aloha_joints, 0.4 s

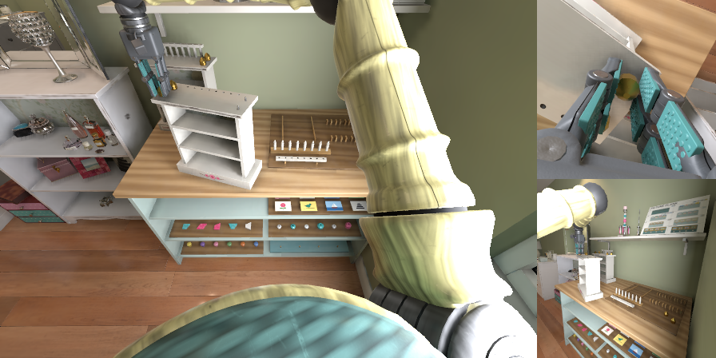R joints 124 17 63 74 -55 -86 -108, 843 -5 335, 0 0 -100, 41 91 -1, 21. Torso joints 516. Base. Camera 123 -34 615, 63 -29 -73, -42 -91 0
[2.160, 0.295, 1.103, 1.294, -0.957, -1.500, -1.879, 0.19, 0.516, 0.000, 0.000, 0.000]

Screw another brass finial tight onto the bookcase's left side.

[2.242, 0.247, 0.952, 1.294, -0.826, -1.421, -1.054, 0.15, 0.516, 0.000, 0.000, 0.000]
